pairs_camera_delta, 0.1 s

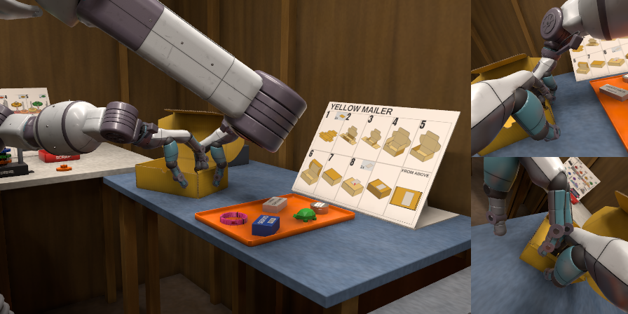R -68 71 1366, 7 96 26, -84 -8 54, 4, tips 22 47 151, 30 71 153, 6 72 152. L -118 42 1274, 43 85 31, -50 51 -70, 71, tips 21 -13 153, 30 -103 155, 7 -105 154. Base. Camera 362, 0 -98 -19

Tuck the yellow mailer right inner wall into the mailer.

R: position x=-1 y=+1 z=+1 rotation rx=+0.9 ry=-0.3 rz=+0.1 grip=-4 thumb thumb_x=+4 thumb_y=+23 thumb_z=-8 index index_x=-1 index_y=-17 index_z=-7 middle middle_x=+0 middle_y=-10 middle_z=-5 | L: position x=+1 y=+16 z=+5 rotation rx=-1.9 ry=+0.1 rz=+1.2 grip=-1 thumb thumb_x=+0 thumb_y=+0 thumb_z=+0 index index_x=+0 index_y=+0 index_z=+0 middle middle_x=-2 middle_y=+2 middle_z=+1 | base forward=+0 left=+0 turn_left=+0.0
